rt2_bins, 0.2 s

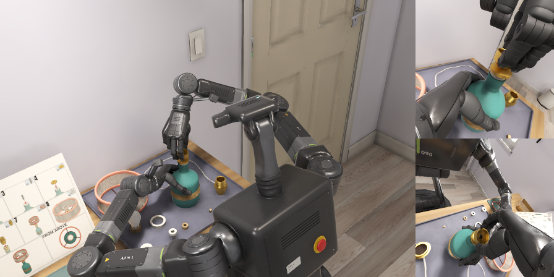R 494 -26 964, 0 1 -100, -53 85 1, 35, tips 15 21 124, 24 72 125, 6 71 126, -10 40 66, -21 39 60. L 494 -32 838, -40 -71 -58, -86 50 -3, 96, tips 15 12 122, 22 -105 124, 4 -96 126, -13 -96 122, -28 -97 106. Base. Camera -534 694 1910, 63 -51 -58, -65 -76 -3

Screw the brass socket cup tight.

0 128 128 128 128 127 105 200 128 130 127 128 129 128 128 128 128 128 128 127 128 128 127 128 128 128 128 128 128 35 128 128 128 128 128 128 128 128 128 128 128 128 128 128 128 128 128 128
